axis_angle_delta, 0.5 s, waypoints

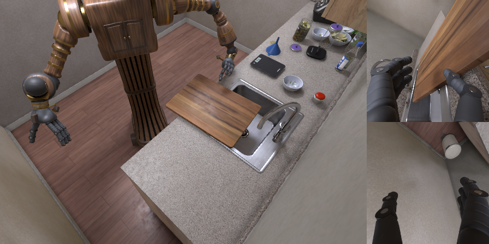R 598 -430 312, 55 -18 -81, 31 95 0, 126, tips 0 -75 145, 23 74 147, 0 74 147, -23 74 147. L 256 562 95, 79 -60 -14, -34 -24 -91, 65, tips 0 42 145, 23 -41 147, 0 -41 147, -23 -42 147. Camera 1184 12 1098, -53 15 -83, 29 96 -1

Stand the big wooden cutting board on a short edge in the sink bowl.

right position: 0.0 0.0 0.0; index: 0.0 0.0 0.0
left position: -9.2 -4.6 -8.1; rotation: 0.57 -0.67 -0.48 26.4; gripper: 6.6; thumb: 0.0 0.1 0.0; index: 0.0 -0.1 0.0; middle: 0.0 -0.1 0.0; ring: 0.0 0.0 0.0
